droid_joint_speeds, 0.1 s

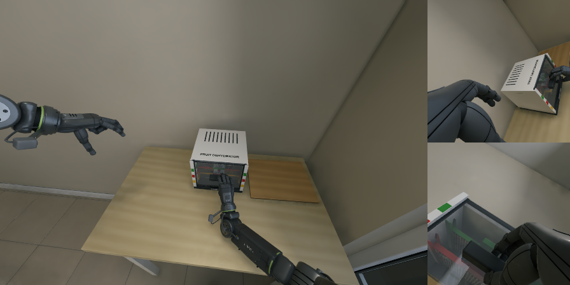R joints 13 9 -48 64 -127 -58 145, 552 -46 121, 97 12 -22, 22 1 98, 18, tips 12 22 105, 19 52 105, 3 53 104, -10 52 101, -23 49 92. L joints 92 83 -78 111 111 -56 -20, 482 297 422, 14 -15 -98, -68 70 -21, 77, tips 13 6 104, 20 -84 105, 5 -84 105, -8 -33 55, -18 -33 50. Torso joints 921. Base. Camera 137 -1 718, 74 -3 -67, -4 -100 0

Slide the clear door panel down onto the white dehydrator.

[0.00, 0.00, 0.00, 0.00, 0.00, 0.00, 0.00, 0.74, -0.002, -0.019, 0.001, 0.001, 0.012, 0.001, 0.000, 0.000, 0.000, 0.000, 0.020, 0.002, 0.000, 0.009, 0.000, 0.00, 0.00, 0.00, 0.00, 0.00, 0.00, 0.00, 0.05, 0.000, 0.000, 0.000, 0.000, 0.000, 0.000, 0.000, 0.000, 0.000, 0.000, 0.000, 0.000, 0.000, 0.000, 0.000, 0.000, 0.000, 0.000, 0.00]
